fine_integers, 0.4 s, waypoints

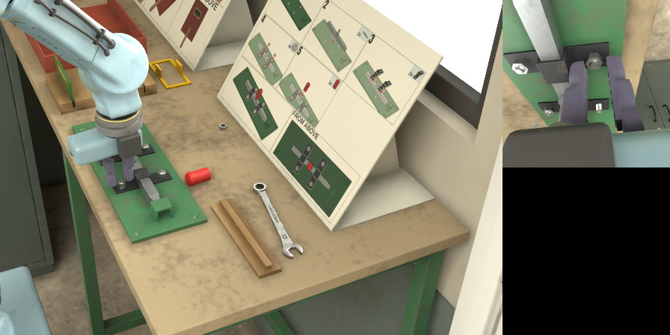R 351 180 954, 1 1 -100, -100 -10 -1, 17. Camera 111 -741 1667, 36 72 -60, 90 -43 2
35122,17967,95388,-23186,21028,-50,1712

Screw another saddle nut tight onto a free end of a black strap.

34760,18534,95408,-29903,9318,-84,1712
